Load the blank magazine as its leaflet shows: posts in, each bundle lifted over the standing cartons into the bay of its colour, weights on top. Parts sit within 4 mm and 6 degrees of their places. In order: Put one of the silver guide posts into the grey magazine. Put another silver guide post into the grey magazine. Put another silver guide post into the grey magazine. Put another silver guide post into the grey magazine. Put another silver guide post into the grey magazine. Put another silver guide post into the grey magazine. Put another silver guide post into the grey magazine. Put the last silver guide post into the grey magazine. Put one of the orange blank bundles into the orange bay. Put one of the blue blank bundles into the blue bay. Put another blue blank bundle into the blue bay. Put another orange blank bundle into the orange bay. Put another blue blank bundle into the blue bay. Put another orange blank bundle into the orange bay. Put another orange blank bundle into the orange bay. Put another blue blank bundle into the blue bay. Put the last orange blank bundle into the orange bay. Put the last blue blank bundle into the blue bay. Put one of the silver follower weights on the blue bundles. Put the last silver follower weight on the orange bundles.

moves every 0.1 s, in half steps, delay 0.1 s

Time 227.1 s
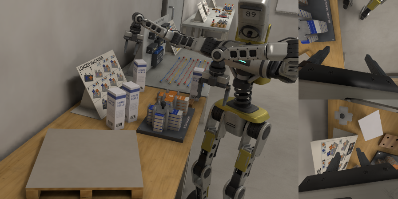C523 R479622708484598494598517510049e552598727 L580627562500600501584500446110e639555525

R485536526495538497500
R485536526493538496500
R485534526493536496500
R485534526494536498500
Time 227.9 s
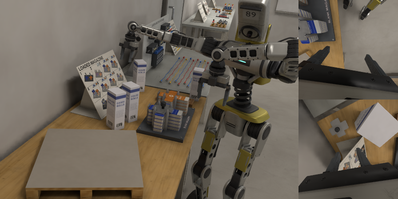C523 R473637720485599493589510455049e552598727 L580627562500600500584500446110e639555525

R484534525493536500500
R485536526493536500500
R485534526494536501500
R484534525493536503500
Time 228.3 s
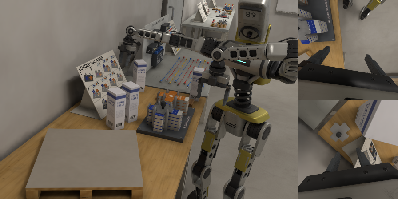C523 R470645726483598491573506431049e550598726 L580627561500600500584501446110e640555525

R484534525493536503500
R484534525493536503500
R485534523493534503500
R486534522493532503500
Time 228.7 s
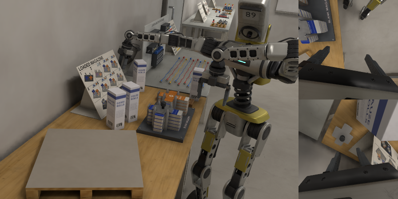C523 R466653731479597491551503414049e549598725 L580627562500600501584500446110e640555525

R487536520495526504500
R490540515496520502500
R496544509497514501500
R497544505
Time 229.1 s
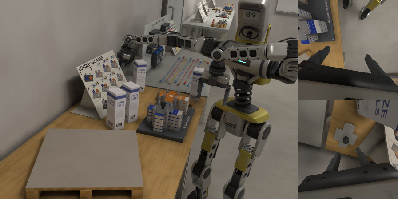C523 R463661735476597492532500405049e546597723 L580627562500600501584500446110e640555525

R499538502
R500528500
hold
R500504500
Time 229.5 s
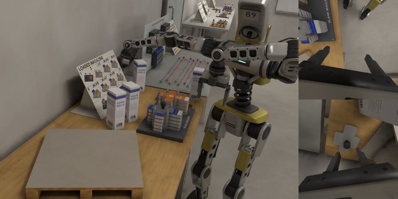C523 R463669736476597492530500405049e543596720 L579627561500600501584500446110e640555525

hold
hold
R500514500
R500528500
